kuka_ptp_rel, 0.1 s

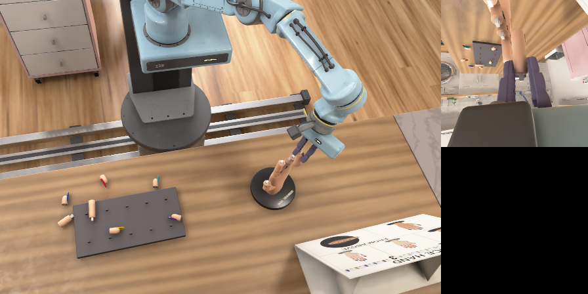R joints -33 56 -24 41 -36 96 -130, 721 218 247, 23 -38 -89, 85 52 0, 16. Torso joints 500. Base. Camera 1141 -175 1129, -46 20 -87, 23 97 10

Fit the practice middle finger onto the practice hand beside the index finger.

PTP_REL {A1 -0.04, A2 -0.53, A3 0.06, A4 1.13, A5 0.18, A6 -0.84, A7 0.35}
GRIP(0.3)
